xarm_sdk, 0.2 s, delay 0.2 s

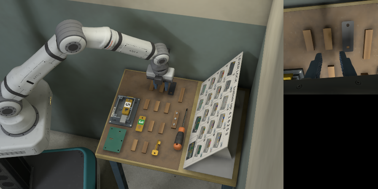R 668 117 51, -1 0 -100, 95 -31 -1, 35. Base. Camera 645 -918 1544, -4 56 -83, 100 -6 -8
arm.set_servo_cartesian([668.3, 117.2, 51.0, -179.5, 0.4, 72.0])
arm.set_gripper_position(273)
base.move(0.0, 0.0, 0.0)

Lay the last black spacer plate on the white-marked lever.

arm.set_servo_cartesian([716.7, 136.6, 47.0, -179.8, 0.2, 72.0])
